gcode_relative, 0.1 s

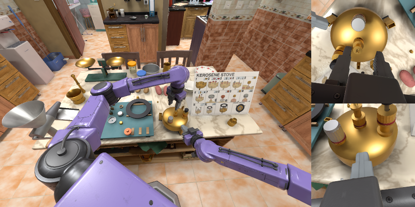R 489 71 94, 56 67 -49, 77 -64 1, 0. L 535 167 200, 1 0 -100, 31 95 0, 41. Base. Head 31 49. Camera 115 40 702, 56 34 -75, 51 -86 0

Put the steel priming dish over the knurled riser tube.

T2 G91 G1 X-12.3 Y19.8 Z-3.5 A-0.2 B0.0 C1.8 S40.8
